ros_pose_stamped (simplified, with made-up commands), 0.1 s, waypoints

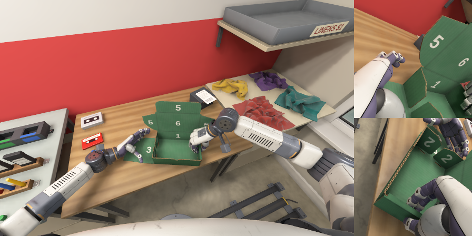R 422 -124 792, -3 -14 -99, 12 98 -14, 4, tips 15 38 124, 24 57 125, 7 57 125, -10 40 64, -21 39 58. L 457 119 796, -10 -97 -20, -99 10 1, 96, tips 15 36 106, 21 -130 107, 4 -131 108, -13 -131 104, -34 -127 80. Base. Camera 127 -4 1379, 64 -3 -76, -5 -100 0
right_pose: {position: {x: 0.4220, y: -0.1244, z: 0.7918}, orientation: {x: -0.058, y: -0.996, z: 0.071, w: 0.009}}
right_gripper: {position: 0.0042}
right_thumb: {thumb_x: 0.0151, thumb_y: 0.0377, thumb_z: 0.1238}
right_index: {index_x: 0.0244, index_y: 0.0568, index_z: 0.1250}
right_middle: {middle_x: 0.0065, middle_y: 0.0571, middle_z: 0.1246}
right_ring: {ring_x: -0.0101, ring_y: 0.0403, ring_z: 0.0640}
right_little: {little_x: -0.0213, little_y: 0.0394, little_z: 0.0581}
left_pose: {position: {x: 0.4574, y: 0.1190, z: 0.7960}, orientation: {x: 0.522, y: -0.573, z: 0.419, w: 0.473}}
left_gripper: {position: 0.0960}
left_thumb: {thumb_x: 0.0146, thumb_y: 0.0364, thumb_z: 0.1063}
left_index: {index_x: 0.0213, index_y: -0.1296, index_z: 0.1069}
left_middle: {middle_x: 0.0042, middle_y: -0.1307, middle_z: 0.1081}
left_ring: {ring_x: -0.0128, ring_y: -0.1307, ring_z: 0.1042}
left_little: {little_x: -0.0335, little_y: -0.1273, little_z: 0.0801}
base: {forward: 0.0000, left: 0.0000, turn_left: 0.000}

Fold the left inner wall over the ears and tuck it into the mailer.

right_pose: {position: {x: 0.4221, y: -0.1240, z: 0.7842}, orientation: {x: -0.059, y: -0.996, z: 0.066, w: 0.007}}
right_gripper: {position: 0.0000}
right_thumb: {thumb_x: 0.0192, thumb_y: 0.0694, thumb_z: 0.1069}
right_index: {index_x: 0.0201, index_y: 0.0399, index_z: 0.1180}
right_middle: {middle_x: 0.0054, middle_y: 0.0410, middle_z: 0.1169}
right_ring: {ring_x: -0.0100, ring_y: 0.0402, ring_z: 0.0594}
right_little: {little_x: -0.0208, little_y: 0.0395, little_z: 0.0543}
left_pose: {position: {x: 0.4606, y: 0.1459, z: 0.8030}, orientation: {x: 0.521, y: -0.576, z: 0.421, w: 0.469}}
left_thumb: {thumb_x: 0.0146, thumb_y: 0.0366, thumb_z: 0.1061}
left_index: {index_x: 0.0212, index_y: -0.1301, index_z: 0.1064}
left_middle: {middle_x: 0.0043, middle_y: -0.1308, middle_z: 0.1081}
left_ring: {ring_x: -0.0127, ring_y: -0.1308, ring_z: 0.1041}
left_little: {little_x: -0.0315, little_y: -0.1259, little_z: 0.0826}
base: {forward: 0.0001, left: -0.0002, turn_left: 0.000}
